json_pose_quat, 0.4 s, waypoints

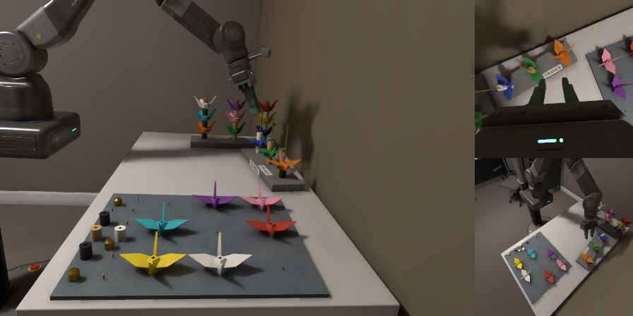R 740 -32 215, 41 -12 -90, -28 -96 0, 33. Base. Camera 598 -1026 381, 9 95 -31, 99 -7 7
{"arm": {"position": [0.740, -0.032, 0.215], "rotation": [0.030, 0.966, -0.136, 0.216], "gripper": 0.033}, "base": [0.000, 0.000, 0.000]}

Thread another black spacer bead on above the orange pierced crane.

{"arm": {"position": [0.633, -0.136, 0.183], "rotation": [0.072, 0.921, -0.326, 0.202]}}
